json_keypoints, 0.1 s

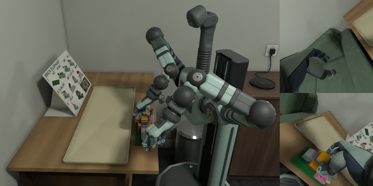R 358 27 899, -9 11 -99, 94 -32 -12, 20, tips 14 17 91, 14 60 91, 5 38 53, -8 36 47. L 427 353 1014, 0 0 -100, -99 -15 0, 35, tips 13 -15 104, 20 -63 105, 5 -63 105, -8 -34 55. Base. Camera 674 980 1586, -26 -84 -48, -96 29 0
{"right": {"points": [368.9, 13.7, 1017.3, 339.0, 33.0, 901.0, 376.2, 20.3, 896.1], "thumb": [13.9, 16.9, 90.7], "index": [14.1, 60.3, 91.5], "middle": [5.4, 37.9, 52.5], "ring": [-8.3, 36.4, 47.2]}, "left": {"points": [427.7, 353.1, 1133.7, 400.2, 348.7, 1013.7, 454.7, 356.8, 1013.6], "thumb": [12.7, -15.4, 104.3], "index": [19.9, -63.2, 105.5], "middle": [5.0, -63.0, 105.0], "ring": [-8.2, -33.7, 55.5]}, "base": [0.0, 0.0, 0.000]}

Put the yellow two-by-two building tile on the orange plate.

{"right": {"points": [369.3, 13.3, 1022.8, 338.1, 33.1, 906.7, 378.1, 19.4, 901.4], "thumb": [12.9, 14.6, 90.7], "index": [13.2, 62.6, 91.4], "middle": [5.4, 36.9, 56.5], "ring": [-8.3, 35.4, 51.2]}, "left": {"points": [427.7, 353.0, 1133.6, 400.1, 348.6, 1013.7, 454.7, 356.8, 1013.6], "thumb": [12.6, -15.0, 105.1], "index": [19.9, -62.5, 105.5], "ring": [-8.2, -33.7, 55.6]}, "base": [0.1, -0.1, 0.000]}
